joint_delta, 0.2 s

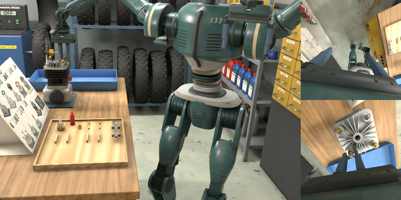R joints 28 124 -76 80 -47 61 102, 132 -713 230, 0 1 -100, 44 -90 -1, 22. L joints -16 135 42 114 -44 87 -134, 345 233 440, 0 0 -100, 0 -100 0, 110. Torso joints 457. Base. Camera 1278 451 617, -81 -46 -36, -51 86 3

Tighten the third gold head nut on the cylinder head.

R550493494504451520237500 B500500500
